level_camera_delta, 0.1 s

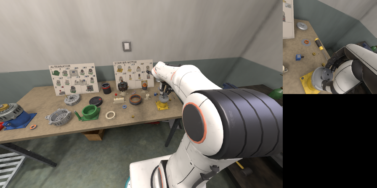R 194 507 586, 0 100 0, 75 0 67, 39, tips 22 36 177, 34 97 178, 9 96 177, -14 61 80, -31 59 72. Base. Camera 655, 0 66 75, 100 0 0

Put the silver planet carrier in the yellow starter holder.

R500518500500500500485t501511498i499493498m500496499r500500500l501500500
